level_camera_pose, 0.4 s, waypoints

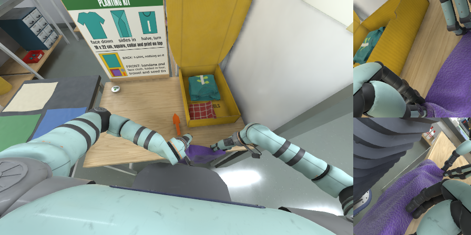R 212 618 171, 0 100 0, -100 0 -4, 36, tips 13 15 104, 17 64 106, 3 64 105. L 44 594 189, 0 100 0, -49 0 -87, 0, tips 13 -31 105, 18 -43 106, 4 -42 105. Base. Head 7 55. Camera 1411, -1 86 51, 100 1 0
R553655293500600500400500496036t500500500i500500500m500500500 L511649297500600500451500413000t500500500i500500500m500500500 B500500500 E500500

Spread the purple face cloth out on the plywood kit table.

R553655293500600500400500496027t500505500i500494500m500496500 Lt501487496i499508497m500503498
